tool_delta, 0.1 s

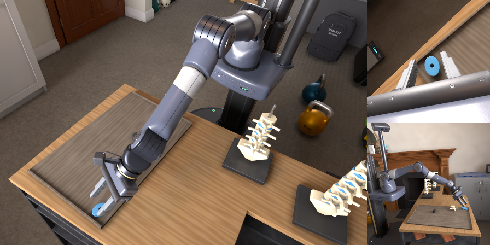R -169 658 302, -58 73 -36, -53 0 85, 48. Base. Camera 716, 7 73 68, 100 -9 0

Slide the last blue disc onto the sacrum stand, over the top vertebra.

R483500517500500500500 B500500500
